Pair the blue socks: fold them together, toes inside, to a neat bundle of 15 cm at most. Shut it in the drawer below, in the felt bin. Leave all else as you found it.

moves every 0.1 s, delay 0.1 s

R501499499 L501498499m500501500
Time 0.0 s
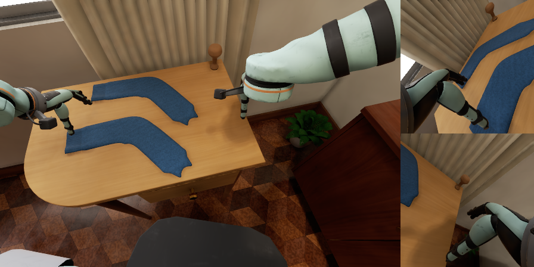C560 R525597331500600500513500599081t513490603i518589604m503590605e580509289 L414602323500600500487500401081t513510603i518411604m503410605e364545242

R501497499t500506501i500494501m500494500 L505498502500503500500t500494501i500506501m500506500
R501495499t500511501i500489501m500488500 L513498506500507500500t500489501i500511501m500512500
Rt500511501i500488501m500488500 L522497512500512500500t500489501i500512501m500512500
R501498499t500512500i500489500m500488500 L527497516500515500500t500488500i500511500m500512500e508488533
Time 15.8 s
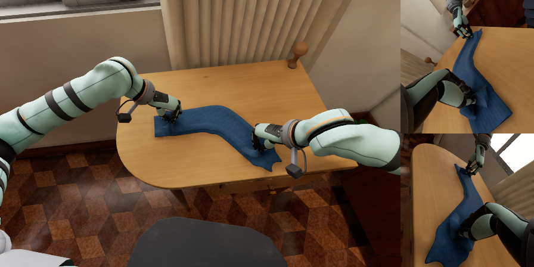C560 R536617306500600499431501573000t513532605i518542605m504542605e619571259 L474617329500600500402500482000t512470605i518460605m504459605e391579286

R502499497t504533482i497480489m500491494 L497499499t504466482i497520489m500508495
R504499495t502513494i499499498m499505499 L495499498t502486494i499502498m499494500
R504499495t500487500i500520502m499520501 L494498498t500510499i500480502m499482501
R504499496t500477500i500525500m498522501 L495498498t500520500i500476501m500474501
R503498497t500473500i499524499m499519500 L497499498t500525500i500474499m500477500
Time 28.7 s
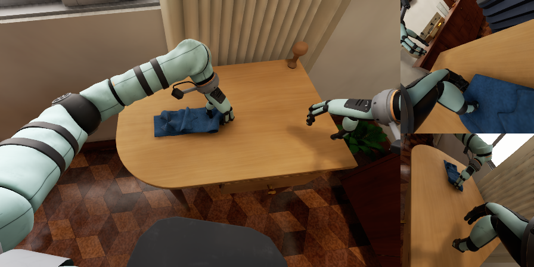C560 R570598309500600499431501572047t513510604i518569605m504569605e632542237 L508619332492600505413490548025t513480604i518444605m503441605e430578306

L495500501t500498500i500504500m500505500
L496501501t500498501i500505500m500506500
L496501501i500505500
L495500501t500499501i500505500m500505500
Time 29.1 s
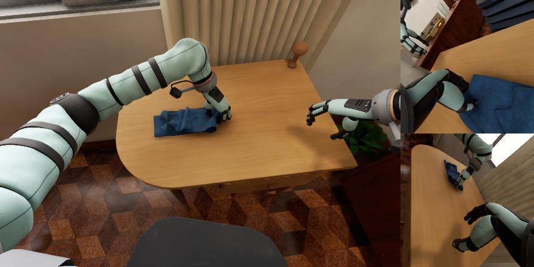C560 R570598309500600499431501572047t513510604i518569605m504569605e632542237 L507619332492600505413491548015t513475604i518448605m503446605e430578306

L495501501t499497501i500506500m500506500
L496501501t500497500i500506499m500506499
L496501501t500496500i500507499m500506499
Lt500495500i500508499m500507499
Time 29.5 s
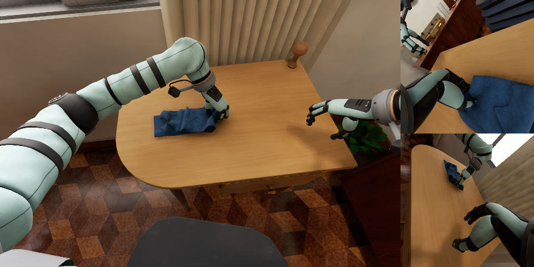C560 R570598309500600499431501572047t513510604i518569605m504569605e632542237 L506619333492600505413491548007t513472605i518452606m503451606e429578306

L497500500500499499500t499500500i500503499
L495495500500496498500m500507499
L493490499500491496500m500508499e488505495
L490483498500487494500t500489497i499508498m501504498
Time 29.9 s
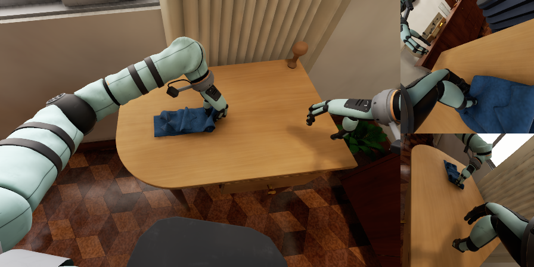C560 R570598309500600499431501572047t513510604i518569605m504569605e632542237 L505618333493600504412492546006t513474605i518454606m503455607e427578306

L485478497500484493500t502475491i498516494m501507495
L480477495500483492500t504464482i497523488m501511492
L475478495500483492500t505462479i497524486m501513491
L471481495500483493500
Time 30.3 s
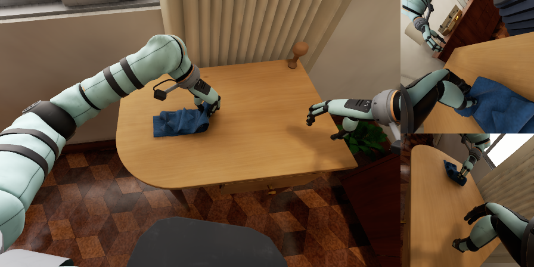C560 R570598309500600499430501572047t513510604i518569605m504569605e632542236 L499610332502600504403501525003t513472605i519457606m504456606e415579301

L468485494500483493500t505463480
L466489493500484492500m500514492
L466492493500484492500i497525486
L466496494499483493500
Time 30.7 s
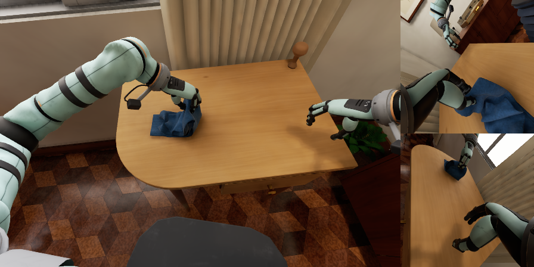C560 R570598309500600499431501572047t513510604i518569605m504569605e632542237 L486604330512599507401512499003t511471605i518456606m504455606e398579291

L468500494499483493500e472506465
L472505494500483493500m500515491
L475510495500483493500
L481513496500483493500
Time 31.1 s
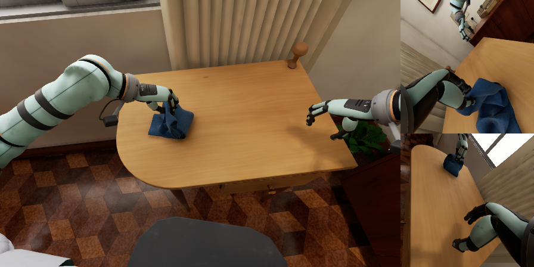C560 R571598309500600499431501572047t513510604i518569605m504569605e632542237 L473604327521597511406523473003t510471604i518456606m504455607e384581276

L486514496500484493500m500516491
L491513497501487494500
L495510498501490496500
L497505499
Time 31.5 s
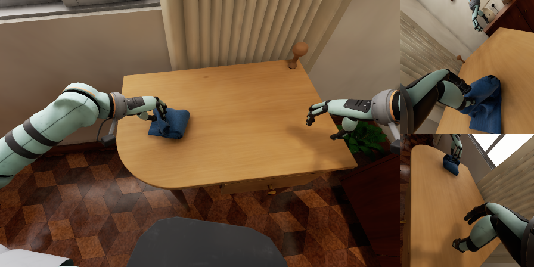C560 R571598309500600499431501572047t513510604i518569605m504569605e632542237 L467610326528595517418532453003t509471604i518457606m504454607e380587262

L499501499500498500500
hold
hold
L499499498t509464481i497523487m501516491
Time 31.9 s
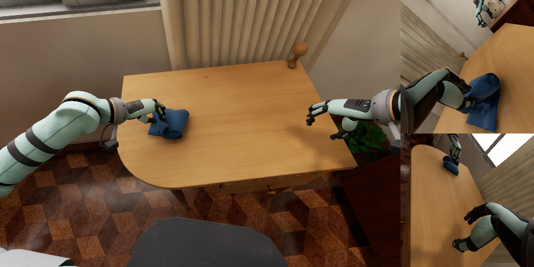C560 R571598309500600499431501572047t513510604i518569605m504569605e632542237 L466612326528594519421534448003t508471604i518457606m503454607e381589259

L497500497t507477491i499510495m500505496
L496500497t504507501i500484502m500482500
L497500498t504529501i500469501m500472499
L498500498t504535500i500465499m500468498
